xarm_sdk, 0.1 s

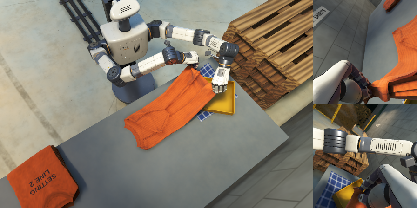R 493 241 1080, 4 31 -95, 11 94 31, 2, tips 14 34 125, 21 51 126, 2 50 127, -13 48 122, -27 49 109. L 708 266 1080, 32 4 -95, -54 83 -15, 1, tips 15 -35 126, 22 -51 126, 3 -52 126, -12 -47 121, -28 -48 110. Base. Camera 991 -267 2006, -35 20 -91, 45 89 2
right.set_servo_cartesian([493.2, 240.8, 1079.6, 162.0, 0.4, 173.4])
right.set_gripper_position(15)
right.move_thumb(14.4, 33.8, 124.8)
right.move_index(20.8, 51.3, 125.9)
right.move_middle(2.4, 49.9, 126.5)
right.move_ring(-12.9, 47.7, 122.3)
right.move_little(-27.3, 48.8, 109.5)
left.set_servo_cartesian([707.9, 265.8, 1080.1, -171.1, 16.4, -144.1])
left.set_gripper_position(10)
left.move_thumb(15.0, -35.3, 125.6)
left.move_index(21.7, -51.0, 125.9)
left.move_middle(3.5, -51.7, 126.3)
left.move_ring(-12.4, -46.9, 121.4)
left.move_little(-27.9, -48.5, 109.5)
base.move(0.0, 0.0, 0.0)

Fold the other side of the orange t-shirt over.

right.set_servo_cartesian([492.1, 252.2, 1089.5, 160.6, 0.2, 172.7])
right.set_gripper_position(0)
right.move_thumb(17.2, 54.5, 117.8)
right.move_index(20.0, 39.4, 121.3)
right.move_middle(4.1, 42.0, 122.4)
right.move_ring(-12.8, 48.0, 121.9)
right.move_little(-27.1, 49.1, 109.4)
left.set_servo_cartesian([707.2, 276.6, 1090.1, -170.5, 17.3, -143.4])
left.set_gripper_position(0)
left.move_thumb(17.1, -57.6, 117.7)
left.move_index(19.8, -38.2, 121.0)
left.move_middle(4.3, -44.6, 122.5)
left.move_ring(-12.4, -47.7, 121.6)
left.move_little(-27.8, -49.3, 109.5)
